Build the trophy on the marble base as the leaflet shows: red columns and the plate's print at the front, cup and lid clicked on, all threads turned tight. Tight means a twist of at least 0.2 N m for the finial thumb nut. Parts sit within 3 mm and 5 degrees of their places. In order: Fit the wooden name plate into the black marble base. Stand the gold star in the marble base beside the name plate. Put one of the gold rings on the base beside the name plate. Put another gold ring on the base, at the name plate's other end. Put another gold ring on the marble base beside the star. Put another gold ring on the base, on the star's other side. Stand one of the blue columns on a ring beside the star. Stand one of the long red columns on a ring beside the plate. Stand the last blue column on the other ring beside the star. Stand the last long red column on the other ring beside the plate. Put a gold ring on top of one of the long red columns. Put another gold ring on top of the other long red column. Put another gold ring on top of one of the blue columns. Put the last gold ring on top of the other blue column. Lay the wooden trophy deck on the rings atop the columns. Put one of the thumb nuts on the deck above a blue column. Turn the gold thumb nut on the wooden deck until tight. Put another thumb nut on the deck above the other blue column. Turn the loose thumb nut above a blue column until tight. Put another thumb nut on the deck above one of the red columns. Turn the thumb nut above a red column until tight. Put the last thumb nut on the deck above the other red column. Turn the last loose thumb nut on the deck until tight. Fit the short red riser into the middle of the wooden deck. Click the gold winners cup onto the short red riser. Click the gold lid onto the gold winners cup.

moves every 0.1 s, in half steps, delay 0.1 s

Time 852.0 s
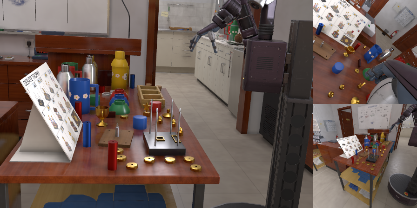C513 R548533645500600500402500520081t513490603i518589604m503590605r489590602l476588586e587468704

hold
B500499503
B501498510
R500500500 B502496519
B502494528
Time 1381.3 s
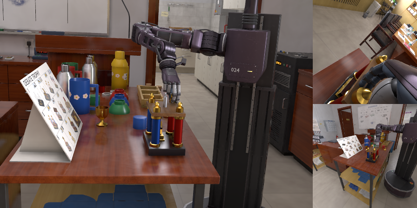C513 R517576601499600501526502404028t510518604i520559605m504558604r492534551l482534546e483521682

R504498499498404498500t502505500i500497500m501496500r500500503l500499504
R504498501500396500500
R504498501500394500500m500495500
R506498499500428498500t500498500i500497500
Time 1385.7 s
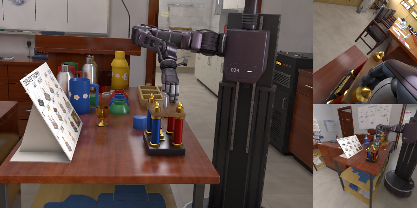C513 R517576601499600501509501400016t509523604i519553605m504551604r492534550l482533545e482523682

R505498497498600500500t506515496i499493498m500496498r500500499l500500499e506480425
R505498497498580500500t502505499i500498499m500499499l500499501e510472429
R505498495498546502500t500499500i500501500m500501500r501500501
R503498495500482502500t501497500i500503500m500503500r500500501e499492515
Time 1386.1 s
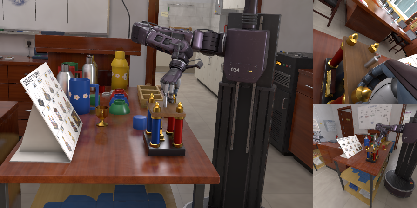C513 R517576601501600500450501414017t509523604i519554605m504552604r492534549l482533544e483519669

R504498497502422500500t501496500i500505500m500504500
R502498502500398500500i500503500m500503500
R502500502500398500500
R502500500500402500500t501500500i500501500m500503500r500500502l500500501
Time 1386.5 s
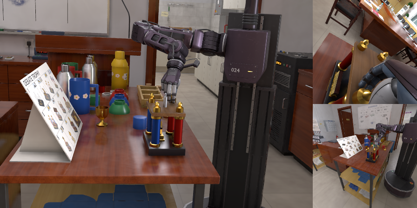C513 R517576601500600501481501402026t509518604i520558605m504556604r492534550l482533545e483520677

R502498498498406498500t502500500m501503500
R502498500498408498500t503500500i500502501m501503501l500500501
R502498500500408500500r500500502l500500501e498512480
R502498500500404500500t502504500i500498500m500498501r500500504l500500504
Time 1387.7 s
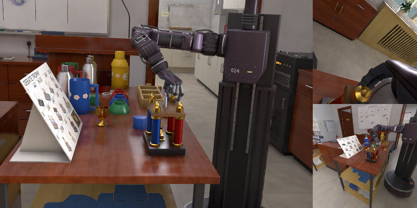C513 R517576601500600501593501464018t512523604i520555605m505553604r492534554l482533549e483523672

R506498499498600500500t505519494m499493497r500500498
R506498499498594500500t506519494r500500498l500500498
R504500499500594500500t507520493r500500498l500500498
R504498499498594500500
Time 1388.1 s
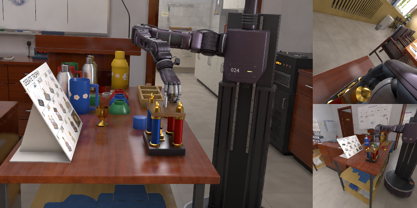C513 R517576601499600501539501408016t509524604i521553605m504551604r492534551l482533546e482523682

R505498497498596500500t508520494m500494498r500500498l500501498e500486469
R505498497498602500500
R505498497498598502500t506513496i498494498m500496498l500500499
R505498495498574502500t501503499i500498499m500499499r500500501l500499501e509474431
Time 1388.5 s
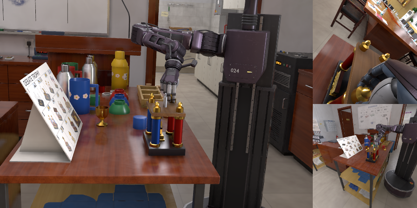C513 R517576601501600501469501405016t509524604i521553605m504552604r492533549l482534544e483521676

Rt500499500i500502500m500501500
R504498497500468502500t501497500i501504500m500504500e497494527
R504500499500416500500t502497500i500506500m500505500
R502500502500396500500i500504500m500503500
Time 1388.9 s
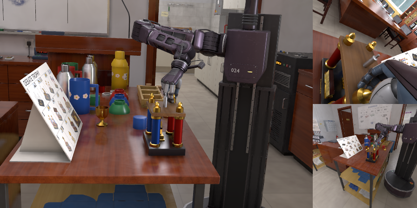C513 R517576601500600501449501414022t508520604i521555605m504554604r492533550l482533545e484518670

R500500502500398500500
R502498498498404500500t501500500i500501500m500502500r500500502l500500501
R502498498498408498500t502500501m501502501r500500503l501499502
R502498498500408498500m501502501l501499502
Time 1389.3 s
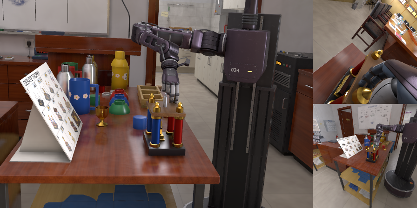C513 R517577601499600501520501402027t510519604i521559605m504557604r492533550l482533545e483521682

R502498500500406500500t502500501m501502501r499501503l501499502e498516472
R504498499500404500500t502506500i499496501m500496501r499500503l500500503
R504500501500396498500t501507499m500495500
R504498499500396498500t501506500i500495500m500495500r500500501
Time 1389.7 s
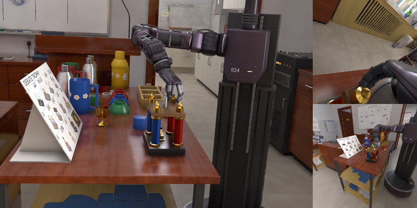C513 R517576601499600501577501436026t512520605i520559605m505559605r492534554l483532548e482523677

R504498499500432498500t501504499i500499499m500499499
R504498499500474500500t501510497i499496498m500497498r500501499l500501499
Rt500519494i499493498m500494497r500500497l500500498
R504500501t500522493i499491498m500493497l501500498
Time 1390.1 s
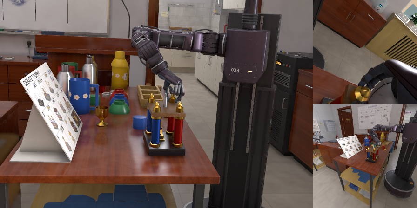C513 R517576601500600500598500480020t514522605i520556605m505554605r492534555l482533549e483524667

Rt500520493r500500498l501500498
R504498501500524502500t501521493i499490497m499493497r500500498l501500498e498490521
R504500501500564502500r500500498l500500498
R504500501500592502500i498491497r500500498l500500498
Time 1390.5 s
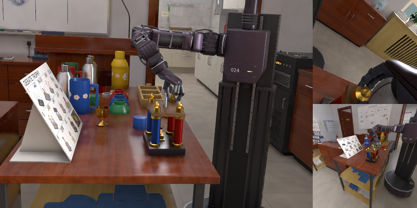C513 R517576601500600500597500474017t512524604i520555605m505552604r492534552l483533547e483523668

R504498499498602500500
R504498499498602500500t505521493r500500498l500501498
R504498499498596500500
R506498499498592500500
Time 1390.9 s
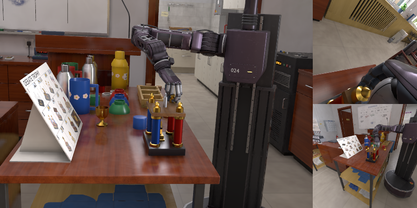C513 R517576601499600501558501418016t510524604i520554605m505552603r492534550l482533545e482523680

R505498497498596500500t506521493r500501499l500501499e498492500
R504498497498598500500
R504498497498600500500
R503498495498600500500t506517495i499493498m500495499r500501499e506484427
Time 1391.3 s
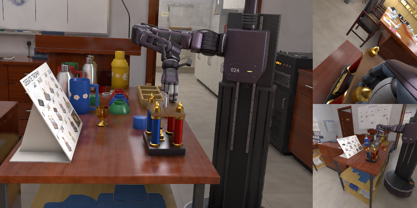C513 R517577601500600502493502400016t509524604i520554605m504552603r492534548l482534543e482522680

R505498495496582501500t502507499i500497500m500498500r500500499e508474429
R503498495496552503500t500499500i500501500m500501500r500499500e512468447
R503498495498490500500t501497500i500503500m500503500r500499501
R504500497500428500500t502496500i500506500m500505500
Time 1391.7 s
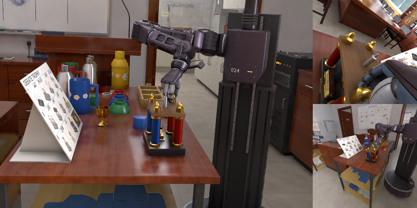C513 R517576601500600500441500420018t508522604i520554605m504553604r492534548l482535543e484517667

R502500502500400500500i500503500
R502498502500398500500m500501500
R504498499500402500500t501499500i500501500m500501500r500500502l500500501
R504498497498404498500t502499500m501502501l500498505
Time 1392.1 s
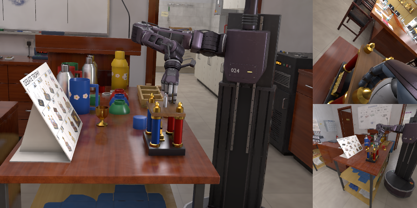C513 R517577601500600502497502400026t509519604i520558605m504557604r492534548l482535543e483521680

R502498498498408498500t502500500r500501504l500499503
R500498498498408498500t502500500i500501500m501502501r500500503
R502498500500404500500t502503500i500499500m500498500r500500505l501500504e498512462
R504498499500398500500t501506500i500496500m500495500
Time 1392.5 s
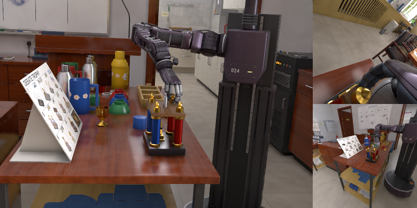C513 R517577601499600501553501415028t511518604i520559605m505559605r492534552l482533546e482521680

R506500501500392498500
R506500501500418498500t500505500i500496500m500496500
R504498499t500502499i500501500m500499500
R502498500500522502500t500511497i499497499m500497498r500500498l500500499
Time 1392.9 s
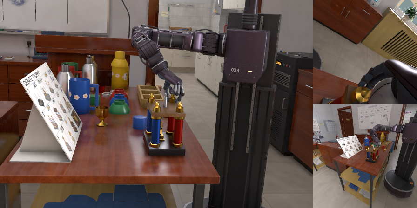C513 R517576601500600500597500476021t513521605i520556605m505554605r492534556l483533550e483524668

R502500502500570502500t501519494i499493498m500494497l500500498e494492554
R502500502500596502500t502522493i499491498m499492497r500500497
R504498501498600500500i499492498l500500498
R506498499498598500500i499491497m500493497r500500498l501500498
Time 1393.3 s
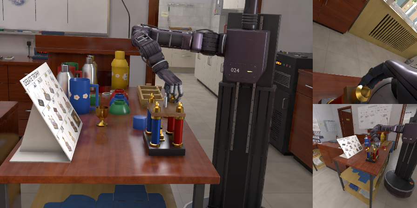C513 R517577601499600501581501441017t511524604i520555605m505552604r492534554l482533549e482523675

R506498499498596500500t505520493r500500498
R506498499500594500500t506520493r500500498l500500498
R506498499498594500500
R506498499498598500500t508520493i498493498r500500498l500500498e500490471
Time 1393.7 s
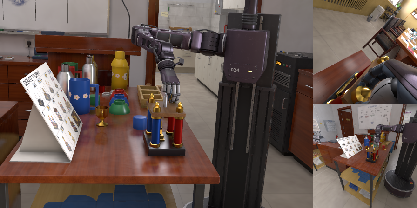C513 R517577601500600502524502403016t510524604i521553604m505552604r492534551l483533546e482523682

R505498497498602500500
R505496497498598500500t506515496i499495499m499495498
R505496495496576503500t501504499i500498499m500498499r500500501l500500501e512470428
R505498495498540502500t499499500i501501500m500501500
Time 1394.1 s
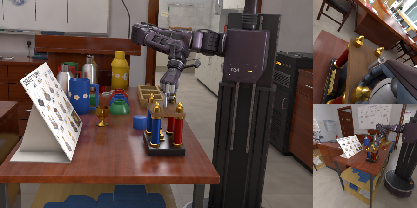C513 R516577601500600501463501407016t510524604i520554605m505552604r492534550l482533545e483521672

R505498495500476502500t500497500i501503500m501504500
R504498497500420500500t502497500i500505500m500505500e492512571
R502498502500398500500i500502500m500503500
R502500502500398500500
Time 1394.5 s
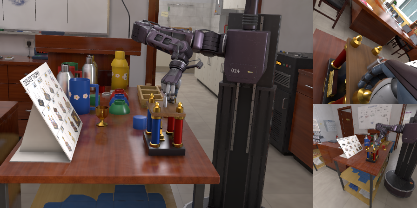C513 R517577600500600501464501407025t509519604i521557604m506556604r492534551l482533546e483519674

R502500500500402498500t500499500m500501500
R502498498498404498500t501499500i500501500m500501500r500500502l500500501
R502498498498408498500t502499500m500502501r500500503
R502498500498406498500t502500500i499502501m500502501l500500501e499516474
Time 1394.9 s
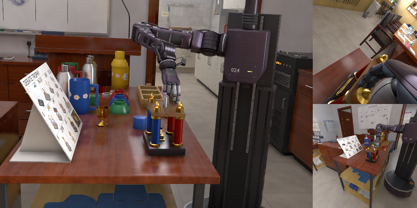C513 R517577601499600501534501406026t510518604i521557604m505558604r492534551l482533546e483521682

R504498499500406500500t502505500i499497501m500497501r499500503l500500504
R504500501500398500500
R504500499500396500500t501505500i500495500m500495500
R504498499500426498500t501502500i500499500m500500499
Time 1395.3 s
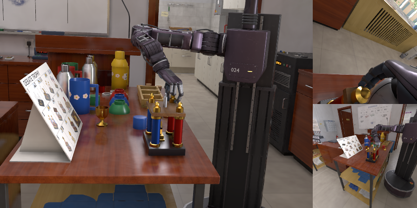C513 R517576601499600500586501450023t512521604i520556605m505556605r491534555l482533550e483523674

R504498499500474498500t501509498i499496499m500497499r500500499l500500499
R502500502500526502500t500518494i499493497m500494497r500500497l501500498
R502500502500566502500t500521493i499491497m499493497
R504498501500584502500t501521494i499489497m499493498l501500498e496494560
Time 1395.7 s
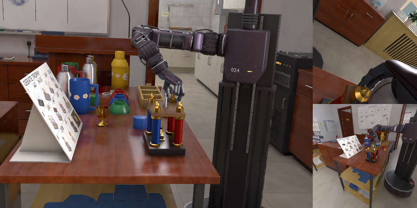C513 R517577601500600500596500472019t513522604i520555605m505553604r491534554l482533549e483524669

R504498501500588500500r500500498l500500498
R504498499498590500500t506519494m500494498r500500498l500500498
R504498499498588500500t505516495i498493498m500495498
R504498499498572500500t502506498i499497499m500498499r500500501l501500500
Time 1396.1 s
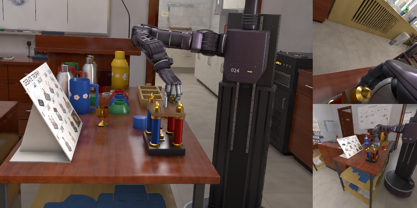C513 R517577601499600501561501421016t509524604i520553605m505551604r491534551l482533547e482523680

R505498497498552498500t500499500i500501500m500501500l500500501
R504498497500528500500t500498500i501503500m500503500
R504498499500506500500t501497500i501506500m500505500
R504498499500496500500i500505500
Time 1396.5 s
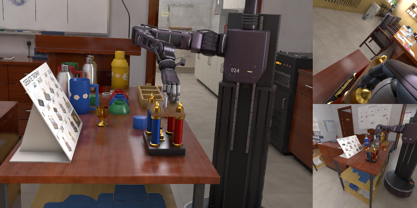C513 R517576601500600500527500404019t508521604i520554605m505552604r492533552l482533547e482523682

R502500500500494500500
Rt501499500m500501500
Rt501500500
hold
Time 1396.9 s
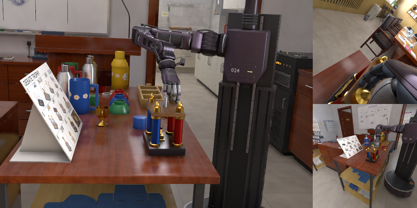C513 R517576600500600500529500404027t509518604i520559605m505557604r492533552l482533547e482523682

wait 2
Rt503505500i500496500m501498501r500500503l500500503
hold
Rt503500500i500496500m500497501
Ri500496500m500496500
Ri500496500m500495500
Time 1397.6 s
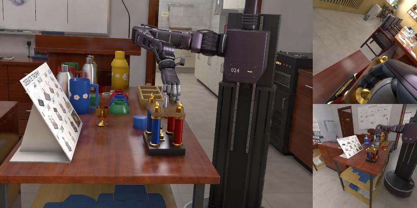C513 R517576601500600500529500404023t511520604i520555605m505555605r492533555l482533550e482523683

Ri500496500m500495500
Ri500495500m500497500
Rt501502500i499500500m500499500
Rt501512498i499496499m500495498r500500499l501500499
Rt503523494i498491496m499490495r500500498l501500498
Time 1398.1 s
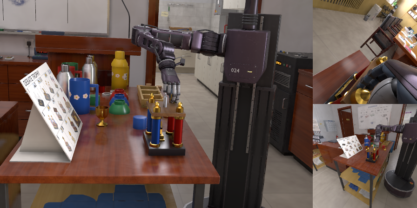C513 R517576600500600500529500404020t512518604i520552606m505551606r492533555l482533550e482523682

R502500502500502502500t504530489i498486494m499486492r500500497
R502500500500524502500l500500498e500492500
R504498499500552500500t504529489i497485494m499485493r500500498l500500498
R504498499500566500500m499485493r500500498
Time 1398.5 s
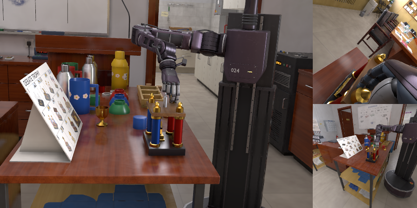C513 R517576601500600501518501402016t511521604i521551605m505550605r492533552l482533548e482523682

R504498499500568500500r500500498l501500498
R504498499498568500500
R504500499498570500500i497485494r500500498l500500498
R504500499500570500500e506480440
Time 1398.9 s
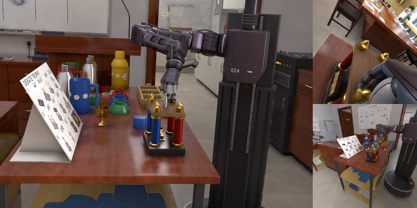C513 R517576601500600500469500405016t510521604i520551605m502549605r492533550l483533546e482522677

R504498499500566500500e511468435
R504498497500544502500r500501499l500501499
hold
hold
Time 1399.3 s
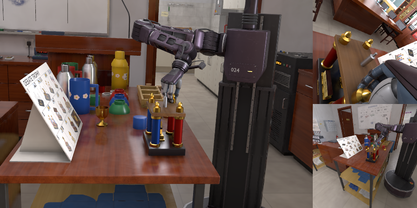C513 R517576601500600500436500423016t510521604i519551605m502549605r492534549l482534544e484517666

hold
Rt503517495i499491497m502492496
Rt500502500i500499500m500499500
Rt500498500i500502500m499502500
Rt500497500i500504500m499504500
R504500499t501495500i500508500m500509500r500500502l500500501
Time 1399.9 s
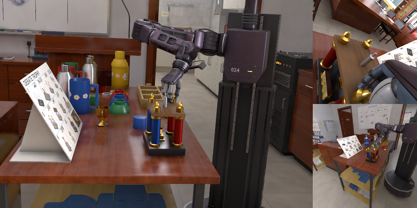C513 R517576600500600500436500424020t509519604i519553605m502551606r492534548l482534544e484517665

Rt502496500m502509500l500499503
Rt502500500r500501504
Rt502502500m502502500r500500503
R502498500500486500500t501503500i501500500m502500500r500500503l500500501e501488514
